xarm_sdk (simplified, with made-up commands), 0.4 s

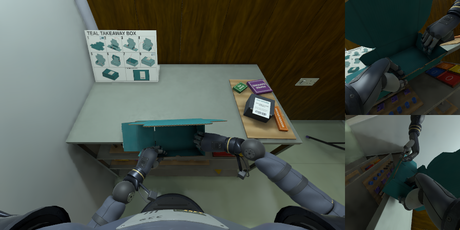R 408 -137 842, 65 15 -74, -13 99 9, 12, tips 13 37 122, 21 64 125, 4 65 125, -13 65 122, -28 65 109. L 355 42 810, 45 -49 -75, -80 16 -58, 0, tips 15 -40 124, 22 -52 125, 4 -52 125, -12 -49 121, -27 -49 109. Base. Head 0 54. Camera 123 0 1437, 59 0 -81, 0 -100 0
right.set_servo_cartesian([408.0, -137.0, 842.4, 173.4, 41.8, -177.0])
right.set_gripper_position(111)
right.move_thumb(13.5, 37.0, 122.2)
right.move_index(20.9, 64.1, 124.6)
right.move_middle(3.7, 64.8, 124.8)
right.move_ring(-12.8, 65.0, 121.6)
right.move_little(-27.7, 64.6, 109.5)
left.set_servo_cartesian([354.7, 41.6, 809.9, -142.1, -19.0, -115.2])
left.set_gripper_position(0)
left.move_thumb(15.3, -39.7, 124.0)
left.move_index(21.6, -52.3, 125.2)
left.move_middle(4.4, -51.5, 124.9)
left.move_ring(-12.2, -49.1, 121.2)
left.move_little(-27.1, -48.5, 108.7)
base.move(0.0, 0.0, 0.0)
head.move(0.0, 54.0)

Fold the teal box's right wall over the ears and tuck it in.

right.set_servo_cartesian([409.4, -136.8, 842.8, 172.6, 39.5, -177.5])
right.set_gripper_position(3)
right.move_thumb(16.5, 67.0, 108.2)
right.move_index(20.4, 45.5, 117.6)
right.move_middle(4.2, 53.3, 119.7)
right.move_ring(-11.9, 57.0, 118.6)
right.move_little(-27.4, 62.6, 109.2)
left.set_servo_cartesian([357.2, 40.6, 811.2, -145.2, -19.8, -114.7])
left.move_thumb(17.2, -78.7, 101.0)
left.move_index(18.8, -31.3, 114.3)
left.move_middle(4.2, -46.2, 122.8)
left.move_ring(-11.3, -44.2, 118.5)
left.move_little(-26.9, -48.3, 108.4)
